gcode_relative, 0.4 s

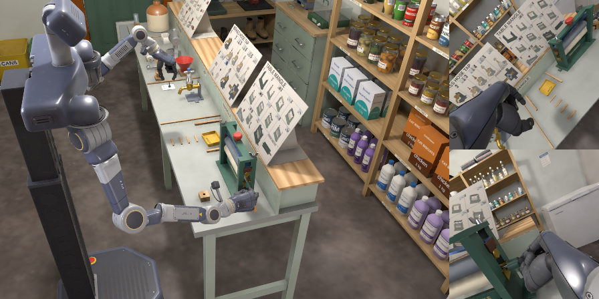R 633 -180 110, 50 79 -36, 87 -44 24, 0, tips 21 44 80, 17 48 124, 6 44 74, -10 40 66, -22 38 60. L 428 436 324, 0 0 -100, -97 26 0, 19, tips 16 -24 125, 14 -72 125, 6 -43 74, -10 -41 66, -21 -39 60. Base. Camera 164 -1308 1243, 24 76 -61, 96 -29 2

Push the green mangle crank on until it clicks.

T1 G91 G1 X-0.8 Y9.1 Z-0.4
T1 M100 (index) -0.6 1.1 -0.1
T2 G91 G1 X0.0 Y-0.7 Z0.3 A0.0 B0.0 C0.0 S18.9
